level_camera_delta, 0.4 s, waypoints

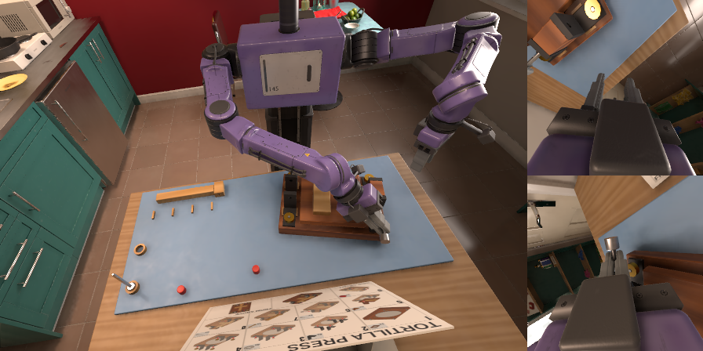R 248 603 323, 65 68 -34, -70 71 10, 7. L 382 541 482, 0 100 0, 76 0 64, 38. Base. Camera 709, -7 76 65, 100 9 0

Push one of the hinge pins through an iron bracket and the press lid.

R502500510500500500493 L499501500500498501500 B500500500
